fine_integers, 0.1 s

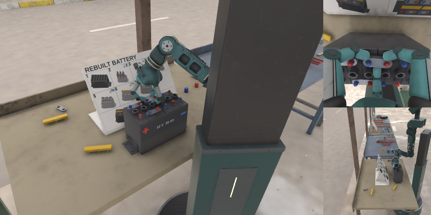R 165 262 157, 3 1 -100, 10 -99 -1, 32, tips 0 -26 135, 20 11 134, -22 12 135. Base. Camera -609 252 664, 82 -4 -57, -5 -100 1
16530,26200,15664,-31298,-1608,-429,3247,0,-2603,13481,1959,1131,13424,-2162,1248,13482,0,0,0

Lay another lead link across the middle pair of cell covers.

17203,25871,18164,-31339,-1543,-423,3693,0,-2817,13613,2263,1333,13623,-2415,1400,13626,-1,0,1
